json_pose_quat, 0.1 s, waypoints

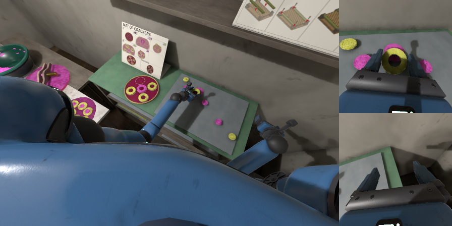R 443 -460 159, 73 -34 -59, -43 -91 0, 94. L 629 -45 55, 72 -53 -46, -59 -80 0, 68. Camera 89 15 772, 41 11 -91, 25 -97 0
{"right": {"position": [0.443, -0.460, 0.159], "rotation": [0.099, 0.870, -0.194, 0.443], "gripper": 0.094}, "left": {"position": [0.629, -0.045, 0.055], "rotation": [0.162, 0.810, -0.268, 0.495], "gripper": 0.068}}

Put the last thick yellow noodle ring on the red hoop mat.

{"left": {"position": [0.630, -0.037, 0.069], "rotation": [0.163, 0.813, -0.271, 0.489]}}
